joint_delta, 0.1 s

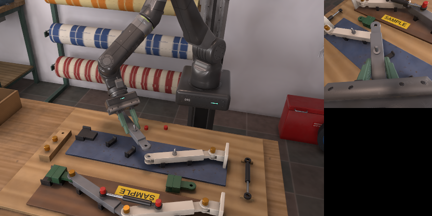R joints 35 48 75 56 61 77, 594 -222 95, 54 51 -67, 63 -77 -8, 30. Torso joints 505. Base. Camera 1377 16 717, -82 -14 -55, -19 98 3

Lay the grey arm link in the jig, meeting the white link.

R505547393420625449470
